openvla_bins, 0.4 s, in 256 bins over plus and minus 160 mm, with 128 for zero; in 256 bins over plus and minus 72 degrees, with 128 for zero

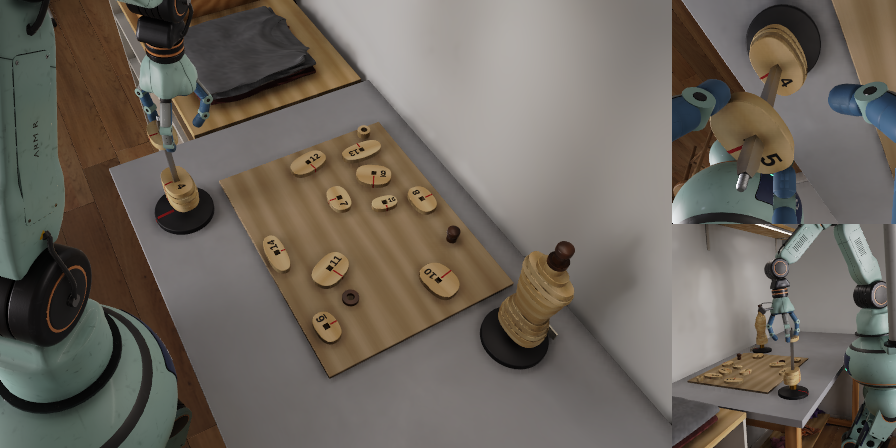R -286 -173 1044, -11 65 75, 87 43 -24, 74, tips 0 -47 147, 35 20 146, -41 24 147. Base. Camera 961, 2 -60 -80

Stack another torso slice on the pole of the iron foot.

128 148 154 120 117 136 106 128 128 128 128 128 128 128 128 128 128 128 128
